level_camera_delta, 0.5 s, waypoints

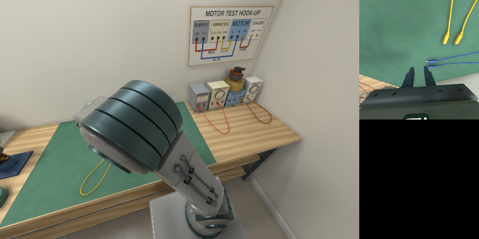R -258 506 390, 15 86 48, -97 4 24, 24. Base. Camera 609, 0 70 72, 100 0 0

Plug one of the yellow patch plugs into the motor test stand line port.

R401522455501508504500 B500500500
